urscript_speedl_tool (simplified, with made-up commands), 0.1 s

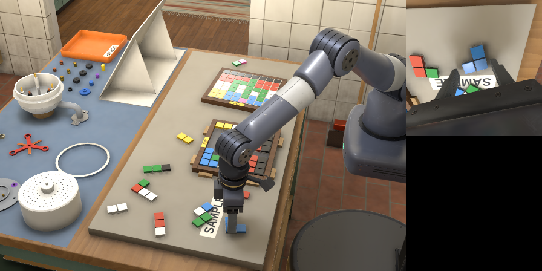R 71 978 946, 0 100 1, 0 1 -100, 64. Base. Camera 1035, 0 61 80, 100 0 0

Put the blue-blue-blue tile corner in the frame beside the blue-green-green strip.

speedl(in_tool([-0.006, -0.001, 0.020, -0.04, 0.02, 0.00]), a=5)
rq_move(107)
set_base([0.000, 0.000, 0.00])
